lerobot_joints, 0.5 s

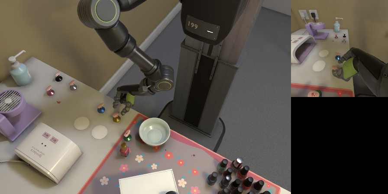R joints 95 19 30 124 52 89 60, 342 -174 57, 64 -7 -76, -24 -96 -11, 17, tips 16 27 113, 18 72 113, 7 50 71, -12 46 63, -26 44 58. Torso joints 821. Camera 754 191 876, -50 -31 -81, -52 85 0
{"j1.pos": 95.4, "j2.pos": 19.4, "j3.pos": 29.7, "j4.pos": 124.0, "j5.pos": 51.8, "j6.pos": 88.6, "j7.pos": 59.6, "grip.pos": 21, "thumb_x.pos": 16.5, "thumb_y.pos": 27.2, "thumb_z.pos": 113.1, "index_x.pos": 18.1, "index_y.pos": 71.7, "index_z.pos": 113.2, "middle_x.pos": 6.6, "middle_y.pos": 49.6, "middle_z.pos": 70.6, "ring_x.pos": -11.9, "ring_y.pos": 46.3, "ring_z.pos": 63.1, "little_x.pos": -25.6, "little_y.pos": 44.0, "little_z.pos": 57.9, "t1.pos": 820.5}

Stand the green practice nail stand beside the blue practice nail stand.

{"j1.pos": 98.5, "j2.pos": 14.4, "j3.pos": 39.2, "j4.pos": 121.5, "j5.pos": 60.5, "j6.pos": 88.3, "j7.pos": 46.5, "grip.pos": 20, "thumb_x.pos": 16.6, "thumb_y.pos": 27.4, "thumb_z.pos": 113.1, "index_x.pos": 17.7, "index_y.pos": 72.8, "index_z.pos": 113.4, "middle_x.pos": 6.6, "middle_y.pos": 49.7, "middle_z.pos": 70.1, "ring_x.pos": -11.9, "ring_y.pos": 46.3, "ring_z.pos": 63.2, "little_x.pos": -25.8, "little_y.pos": 44.0, "little_z.pos": 57.3, "t1.pos": 820.5}
